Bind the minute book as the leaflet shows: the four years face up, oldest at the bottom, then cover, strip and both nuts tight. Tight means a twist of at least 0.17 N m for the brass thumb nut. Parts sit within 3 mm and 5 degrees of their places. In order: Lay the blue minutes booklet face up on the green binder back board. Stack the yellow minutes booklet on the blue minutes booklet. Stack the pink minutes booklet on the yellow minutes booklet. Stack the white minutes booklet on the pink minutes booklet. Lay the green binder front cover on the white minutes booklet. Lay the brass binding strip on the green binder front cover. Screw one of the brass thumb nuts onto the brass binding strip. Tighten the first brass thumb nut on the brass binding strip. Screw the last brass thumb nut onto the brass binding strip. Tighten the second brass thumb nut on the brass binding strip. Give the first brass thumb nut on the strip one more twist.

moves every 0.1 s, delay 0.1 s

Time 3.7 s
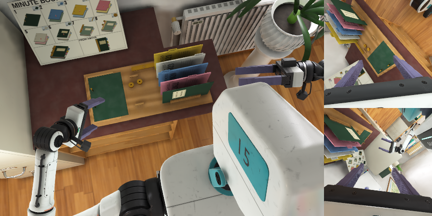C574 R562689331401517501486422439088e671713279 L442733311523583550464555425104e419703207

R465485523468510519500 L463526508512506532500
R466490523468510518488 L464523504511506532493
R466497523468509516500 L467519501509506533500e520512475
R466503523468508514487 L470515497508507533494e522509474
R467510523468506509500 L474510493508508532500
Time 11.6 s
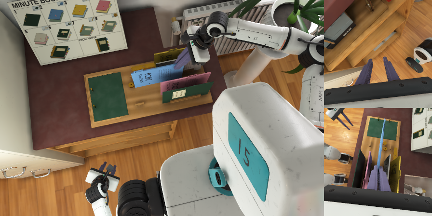C574 R511729355458590490477501597004e608664339 L442808265498591541593517467037e478724174

R449485485495501508500
R457484483491501513500
R464482482487502519500
R469480481483503523500
R473479480481504526500
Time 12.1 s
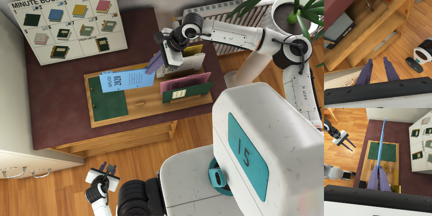C574 R488721347443579479478510597004e599669339 L442808265498591541593517467037e478724174

R474478480480505526500
R473478480480506526500
R472479480479508525500
R471480480479510523500
R470483480479512521500
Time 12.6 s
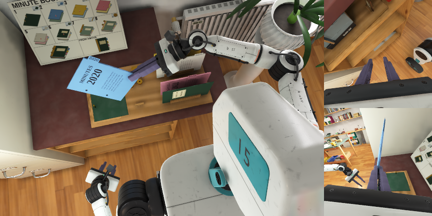C574 R473710336412533466478536591004e605693338 L442808265498591541593517467037e478724174

R470489481478514519500
R472498483477516516500
R475506484476517513500
R479519486475517508500
R483531489474517503500
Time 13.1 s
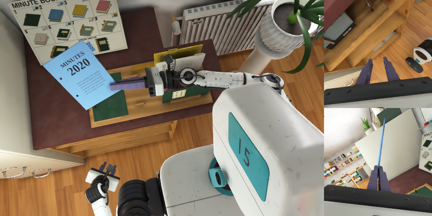C574 R458706326401492488486566574004e600718328 L442808265498591541593517467037e478724174

R489545493474514498500
R495556497474511494500
R502563502475509492500e499523478
R506565503477508491500e503519482
R509561504480506491500e504512488
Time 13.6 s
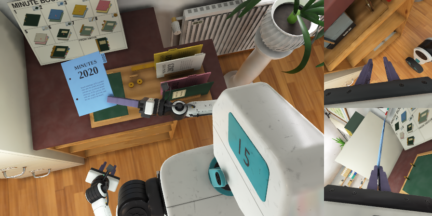C574 R453732323402500517506594534004e595733315 L442808265498591541593517467037e478724174

R509553505483505491500e504508491
R508540505488503493500e503507492
R506526503493502496500e502505494
R503512501497501499500
R501503500499501500500
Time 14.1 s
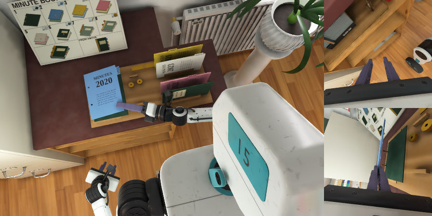C574 R457757325405520523521597506004e597738310 L442808265498591541593517467037e478724174

hold
hold
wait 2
R500499499
hold
hold
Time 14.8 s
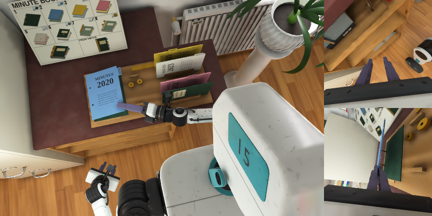C574 R458758325405520524522597505004e597738310 L442808265498591541593517467037e478724174

hold
R500500501501500500500
R500502502
R500504501
R500505500
R500507500
R499508500
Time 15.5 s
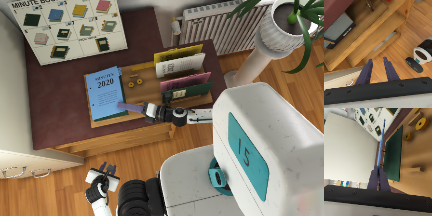C574 R458760325405520524522597505004e597739309 L442808265498591541593517467037e478724174

R499508500500500499500
R499506500501500498500
R499504500501500498500
R500503500
R500502500500500499500
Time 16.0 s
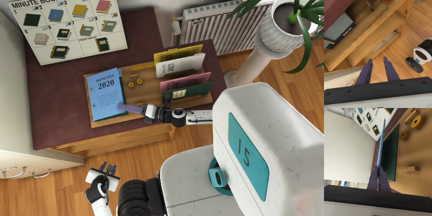C574 R457764326406522524524597506004e596740308 L442808265498591541593517467037e478724174

hold
hold
hold
R500500500500500500540
R500500500500500500540
R500500500501500500540
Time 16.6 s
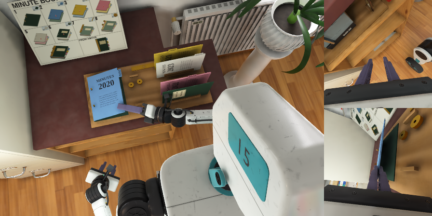C574 R457764325406524524526596505004e595739308 L442808265498591541593517467037e478724174

R500499500501500500540
R500499500500500501540
R500500500500500501521
R501501500500500500500
R500500500
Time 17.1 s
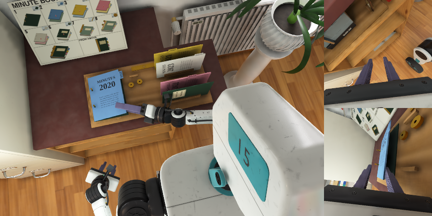C574 R457764326406523524525597506055e595740308 L442808265498591541593517467037e478724174

hold
hold
hold
R501500494
R502500486
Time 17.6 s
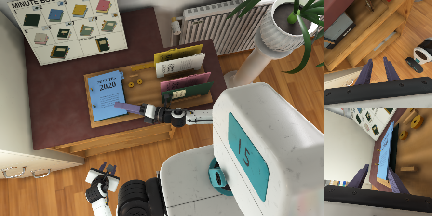C574 R457764325406523524525597506064e595739308 L442808265498591541593517467037e478724174

R504500476e505507492
R506499469
R508494464501499500500
R510488464503497500496
R515479473508493501500e517494510
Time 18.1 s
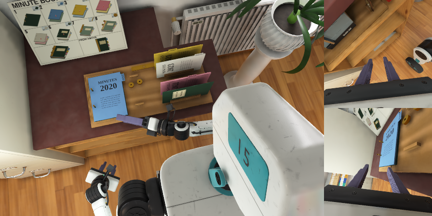C574 R460762310406523523525596508064e598743303 L442808265498591541593517467037e478724174

R521470483514488501490
R529462494520483500500
R535458503525479500494
R538457509527479499500
R540457512528480498494
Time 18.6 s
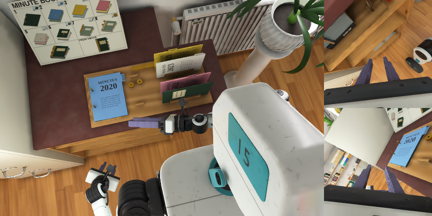C574 R475744305402518503517587546048e612729319 L442808265498591541593517467037e478724174

R540458517528481496500
R540461524527483495494
R540466531526485494500
R539471537525487492494
R538478544523488490500e520432491
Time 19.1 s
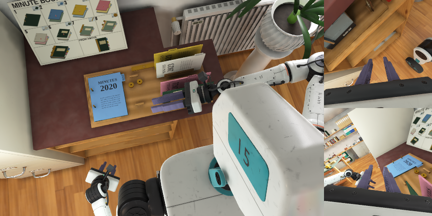C574 R497724317406529485502552585030e631686335 L442808265498591541593517467037e478724174

R536486550521489489497e516448488
R536494554519491487500e508459489
R535498556518492485500
R534503557516491483500
R533507558514491482500
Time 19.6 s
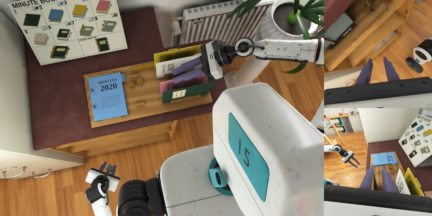C574 R516720344418555483493519598027e638659330 L442808265498591541593517467037e478724174

R533511559512492481500
R533513558511493480500
R533515555510493479500
R530515551509494480500
R523512539507496484500
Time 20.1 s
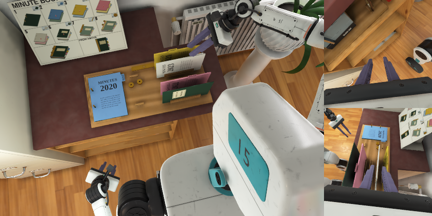C574 R533727374445582487481503598027e625652333 L442808265498591541593517467037e478724174

R516508526505498489500
R508503514503499494500e491503503
R502500505
hold
hold
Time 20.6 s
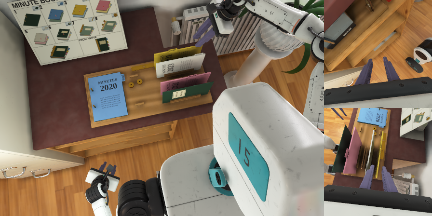C574 R539730384457590490477500597027e616653335 L442808265498591541593517467037e478724174

R501508501500501500496
R501517501500501499493
R501525501
R500528501500500500491
R500527500
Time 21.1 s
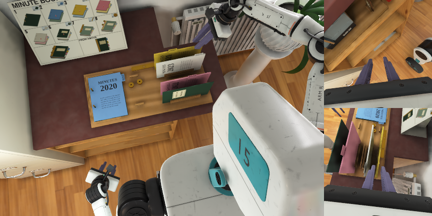C574 R539738384458590490478500598018e616656336 L442808265498591541593517467037e478724174

R500521500
R500511500
hold
hold
R500500500500500500482
hold
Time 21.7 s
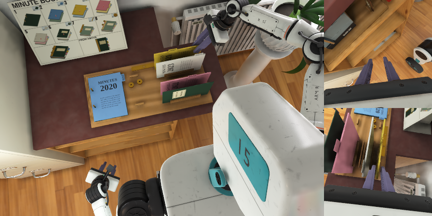C574 R539745384458590490478500598018e615661337 L442808265498591541593517467037e478724174

hold
hold
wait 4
R499495500
R498490500
R494484499
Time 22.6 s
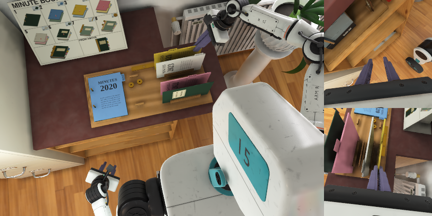C574 R539745384458590490478500598004e615660337 L442808265498591541593517467037e478724174

R488480496501500501500
R477478493502500501500
R466479490503500501500
R454483487503500501500
R447486484504500501500
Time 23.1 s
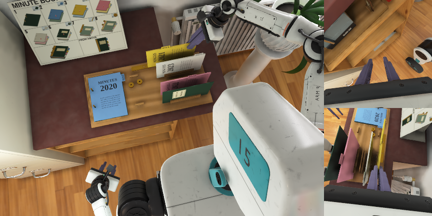C574 R529735381457590493478497598004e611654336 L442808265498591541593517467037e478724174

R444486483504500502500
R444486483504500502500
R446487482503501504500
R448488479501502506500
R453489474495503510500
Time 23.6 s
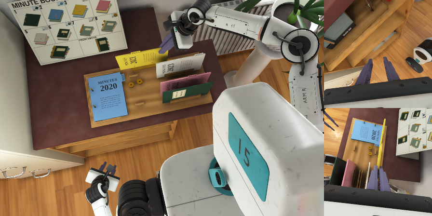C574 R497727370454589500480490597004e590648333 L442808265498591541593517467037e478724174

R458489470490505515500
R465491465485507519500
R469490462481509521500
R471491460479511522500
R471491461479512521500
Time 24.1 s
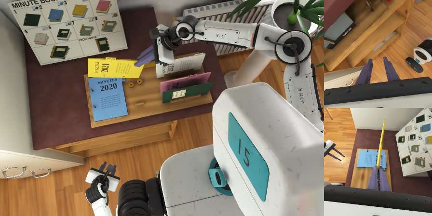C574 R478722354432572489492507599004e592653335 L442808265498591541593517467037e478724174

R471493462478512520500
R470496464478513519500
R470503466478515518500
R471509469478516517500
R473516473478516515500
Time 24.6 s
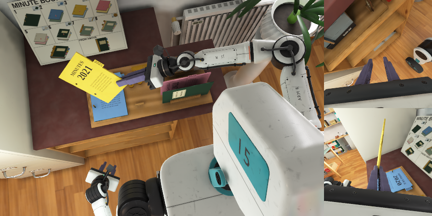C574 R462720334408537488507546588004e595670339 L442808265498591541593517467037e478724174

R476523477478517512500
R482530483477518510500
R489535488476517508500e494578473
R499540495474516506500e502573467
R506544500473514504500e509567461
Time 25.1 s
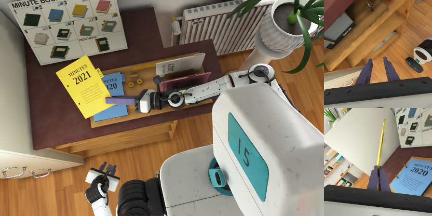C574 R451736322402516511520584550004e590716328 L442808265498591541593517467037e478724174

R512545504475512503500e513557460
R515542507477510502500e515547461
R513532506483508502500e512533469
R509521504489505502500e507519480
R504510502495503501500e503508490
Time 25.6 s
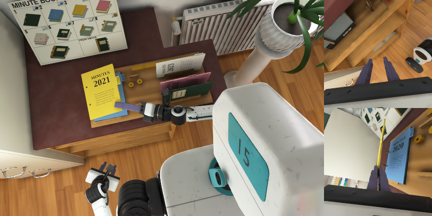C574 R456756325405520523522597510004e596736313 L442808265498591541593517467037e478724174

Re501502497
hold
hold
R500500499
R500501499
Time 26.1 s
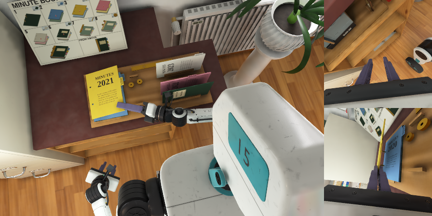C574 R457758325405520524522597505004e596738311 L442808265498591541593517467037e478724174

R500503500500499501500
R499505500
R500507500
R500507499501500500500
R500508500501500499500
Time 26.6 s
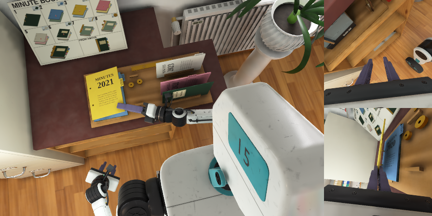C574 R457761325405520523522598505004e596739309 L442808265498591541593517467037e478724174

R499507500501500498500
R499505499501500498500
R499505499500500498500
R500502500500500499500
hold
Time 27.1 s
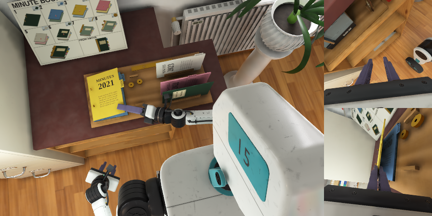C574 R457764325406523524525597505004e595739308 L442808265498591541593517467037e478724174

hold
R500499500500500500540
R500499500500500500540
R500500500501500500540
R500500500501499500540
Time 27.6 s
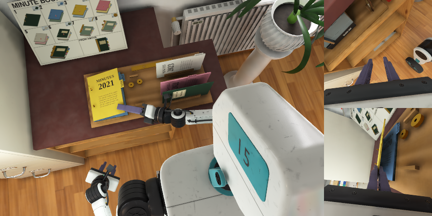C574 R457764325406524524526597505004e595738309 L442808265498591541593517467037e478724174

R500500500500500500540
R500500501500500500520
hold
hold
hold
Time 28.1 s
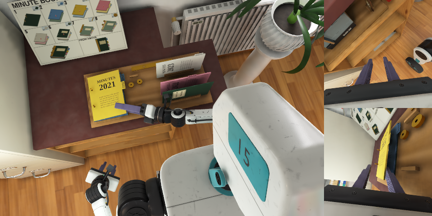C574 R457764325406523524526596506054e595738309 L442808265498591541593517467037e478724174

hold
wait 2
R501500494
R502500487
R504500477
R505499469
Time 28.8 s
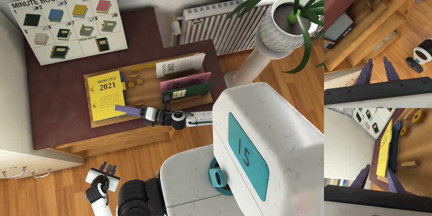C574 R458764322406524524526596506054e596739308 L442808265498591541593517467037e478724174

R507495465e507510487
R509489465502498501497e509506493
R515481473507493501500
R521474481512488501493
R528467492517483501500
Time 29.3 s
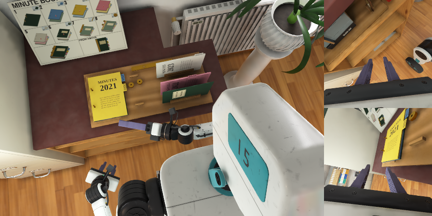C574 R464758305404521519524596515054e601742305 L442808265498591541593517467037e478724174

R535463500522480500488
R540461505525479499500e538436552
R542461507525479498495e537426545
R543462511525480497500e536419535
R543464516525482496494
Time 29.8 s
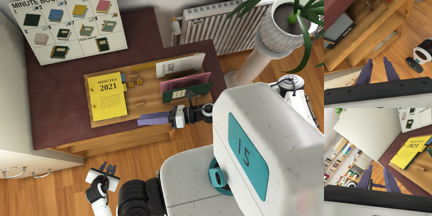C574 R484738306402520492512580559037e620715328 L442808265498591541593517467037e478724174

R543467521525483494500
R544470526525484493496
R544476531524485490500
R545482535524486488500e521432484
R545489539523487485500e515443482
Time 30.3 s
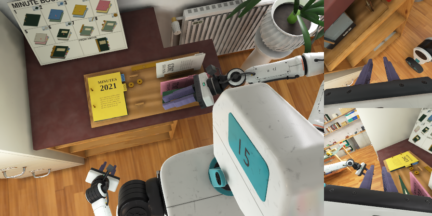C574 R508723319411540478497543590027e637672333 L442808265498591541593517467037e478724174

R547496542522488482500
R548504543521488479500
R548510543519489477500
R547515542517491476500e491478495
R544517539515492477500e492492500
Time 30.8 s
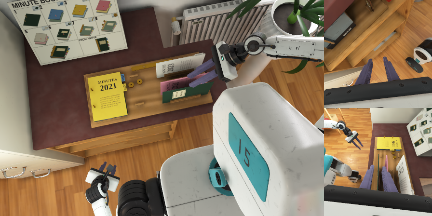C574 R533724341436575483484510598027e641648324 L442808265498591541593517467037e478724174

R534514530511494481500e493499503
R522509520507497487500e494501504
R511505511503499493500e496501503
R504501504501500497500
R501500501
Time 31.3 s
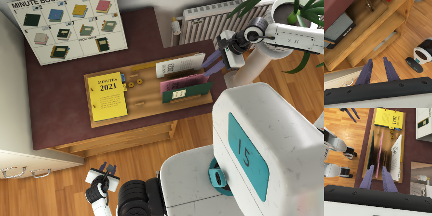C574 R546730352457590490478500598027e638647325 L442808265498591541593517467037e478724174

hold
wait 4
R500501500
hold
hold
hold
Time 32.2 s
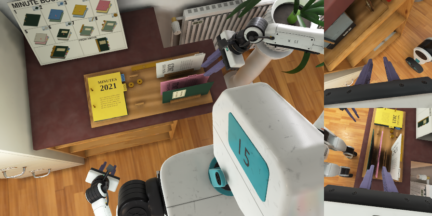C574 R546730352457590490478500598027e638647325 L442808265498591541593517467037e478724174

R500508500500499500496
R500516501500499500493
R500524501
R500527501500500500491e498514507
R500525500e500515506
